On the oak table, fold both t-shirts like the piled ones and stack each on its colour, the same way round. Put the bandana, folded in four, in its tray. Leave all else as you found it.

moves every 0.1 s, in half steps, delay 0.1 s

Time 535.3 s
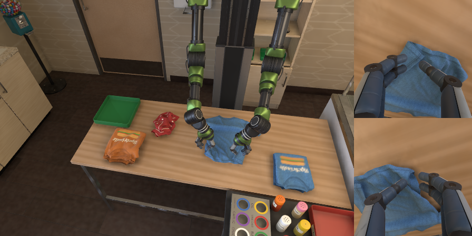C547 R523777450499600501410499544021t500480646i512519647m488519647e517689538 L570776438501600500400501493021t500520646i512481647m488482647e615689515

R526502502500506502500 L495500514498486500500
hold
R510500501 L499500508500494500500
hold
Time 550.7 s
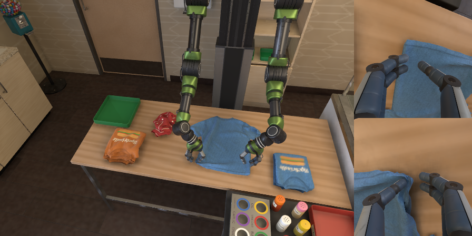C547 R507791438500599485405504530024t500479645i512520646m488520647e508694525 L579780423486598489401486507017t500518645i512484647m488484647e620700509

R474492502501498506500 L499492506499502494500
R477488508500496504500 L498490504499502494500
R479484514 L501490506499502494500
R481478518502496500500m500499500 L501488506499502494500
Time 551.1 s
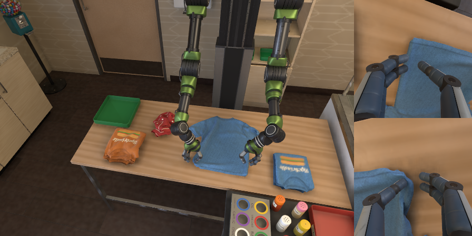C547 R503790438497599486404501529024t500479645i512520646m488520647e507694526 L579779424489599489401490508017t500518645i512484647m488484647e620700510

R482474522m500499500 L499488506499502494500
R482470526504498500500m500499500 L499488506499502494500
R485466529504498500500m500501500 L499490506501504494500
R487462535506498499500m500499500 L499488506501504494500
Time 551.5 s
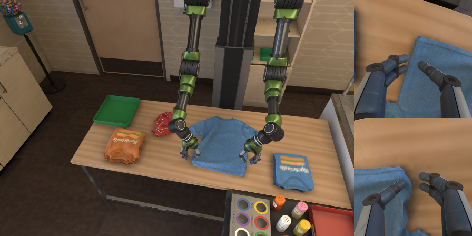C547 R500787441497599487404501527024t500479645i512520646m488519647e507696529 L579777424491599489401492509017t500518645i512484647m488484647e619700510

R487458537506498499500t500501500m500501500 L499486506499504494500
R488456541506498499500m500499500 L499486506499502494500
R490452545506498499500m500501500 L499488508499502494500
R492452547506500499500m500500501 L499488506501502494500
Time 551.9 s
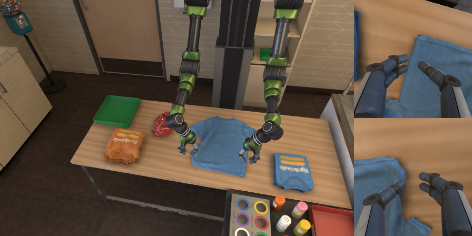C547 R498780447498599490403500526023t500480645i512520646m488519647e508701537 L578776425495599489401496511017t500518645i512484647m488484647e619700511

R495464537506500499500m500501500 L498490504499502494500
Rm500499500
Rm500500499
hold
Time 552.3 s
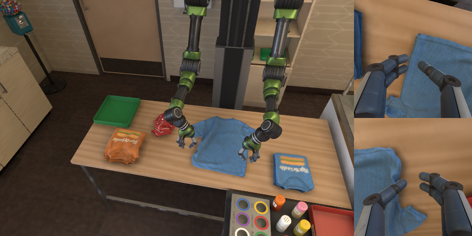C547 R497775452498600493403500526023t500480645i512520646m488520647e509702541 L578774426497599489401499512017t500518645i512484647m488484647e618700511

hold
hold
hold
hold
hold
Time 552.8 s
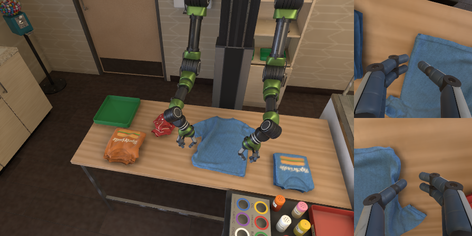C547 R497774452498600493403500526023t500480645i512520646m488520646e509702541 L578774425498599489401499512017t500518645i512484647m488484647e618700511

hold
R511498515500492500500t500501500i500499500 L499498508502496500500i500499500m500499500
R523498530502486500500t500505498i500496499m500497499 L495498514502494502500
R532498543502482500500t500502500i500499500m500499500 L494498521502490502500
R536498549502480500500t500505498i500496499m500496499 L492498523500490502500t500501500
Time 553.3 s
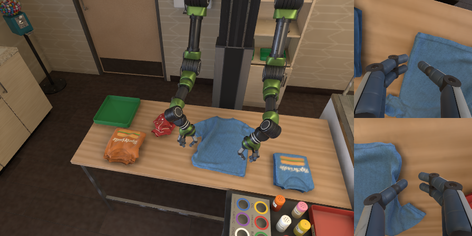C547 R499775454498600494402500522019t500482644i512518646m488518646e509703542 L578774426498599490401499510018t500518645i512483647m488483647e618701512

R539498551502480500500t500499500i500499500m500500501 L494498523500490500500
R539498551504478500500t500503499i500497499m500497499 L494498523502490500500
R537498551504478500500t500498501i500501500m500501500 L494498521502488500500
R536498549504478500500t500502500i500498500m500498500 L492498521502488502500i500499499m500499499
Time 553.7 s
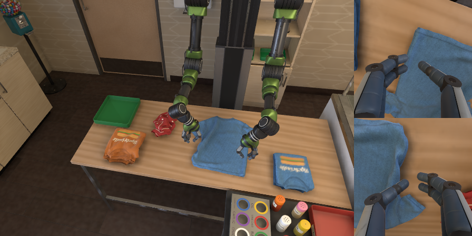C547 R505774462499600495401499511015t500484644i512516645m488517646e512705548 L576774430498600491400498505019t500519645i512483647m488483647e618702516

R537500551504480500500t500498501i500501501m500501501 L492498521502488502500
R537498551502480500500t500503499i500497499m500497499 L492498521500488502500i500499500m500499500
R537498553502480500500t500497501i500502501m500501501 L492498523500488500500
R537498553504478500500t500498501i500501501 L492498523500490500500t500501500
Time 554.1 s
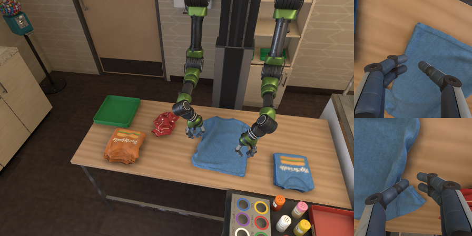C547 R511774471499600496400499498014t500484644i512515646m488516646e516707556 L575774433498600491400498497020t500519645i512482647m488482647e619704520

R537498551504478500500t500501500i500499500m500499500 L492498521502490500500
R537500551504478500500t500499500i500501500m500501500 L492498521502490502500
R536498549502480500500t500500501i500500501m500499500 L492498521502488502500
R537500551504480500500i500501500m500501500 L494498523502488502500i500499500m500499500
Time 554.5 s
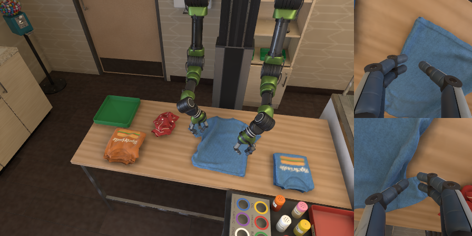C547 R517774479500600498401499486017t500483645i512516646m488517646e518708562 L574774436498600492400497491021t500520645i512482647m488482647e619705523

R537498551504480500500t500503499i500497499m500497499 L494498523502488500500
R534498549504480500500t500501500i500499500m500499500 L494498521500490500500
R525498536502484500500 L495498516500492500500
Rt500499501 L497498508
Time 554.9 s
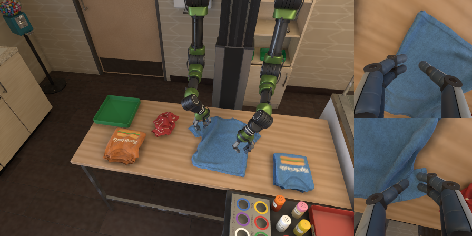C547 R522774485500600499403500477014t500484645i512515646m488515646e519709566 L573774439498600493401497486022t500520645i512481647m488481647e620706526

Rt500499500
hold
hold
hold
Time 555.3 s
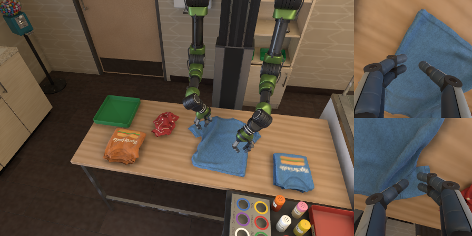C547 R523774487500600500403500474016t500483645i512516647m488516646e519709567 L572774440498600493401497484022t500520645i512481647m488481647e620706527

B501500499
B501501492
B502503479
B503506464
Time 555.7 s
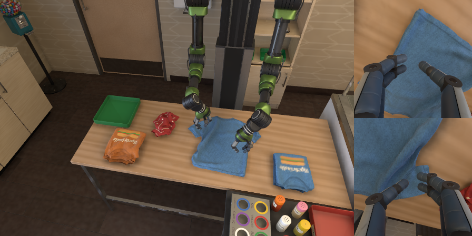C547 R522774487500600500403500476016t500483645i512516647m488516646e519709568 L570774439498600493401497486022t500520645i512481647m488481647e619706526

B504508451
B505509440
B506510432
B506511428
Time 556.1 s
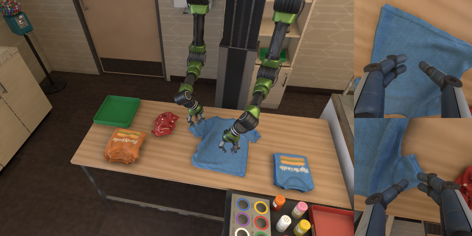C547 R509774496500600500400500494016t500483645i512516647m488516646e521709576 L548774440497600493400497504022t500520645i512481647m488481647e611706516

B506512427
B506511430
B505510436
B504508446
